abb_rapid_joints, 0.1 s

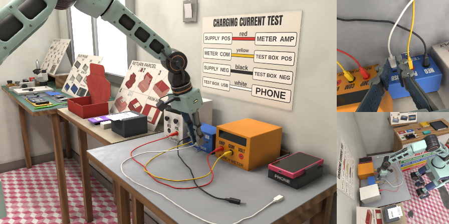R joints -16 45 -23 87 29 33 -22, 687 -4 812, 35 -1 -94, -1 100 -1, 15. Torso joints 257. Base. Camera 47 -700 1152, 58 77 -25, 80 -60 -1
MoveAbsJ [-15.6,45.0,-23.3,87.2,29.0,32.7,-21.5], vmax, fine, tool0;
g_MoveTo 15.1;
Set_torso [256.9];
Set_base [0.0,0.0,0.0];

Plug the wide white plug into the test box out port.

MoveAbsJ [-15.5,45.2,-23.3,86.8,29.0,32.8,-21.5], vmax, fine, tool0;
g_MoveTo 9.2;
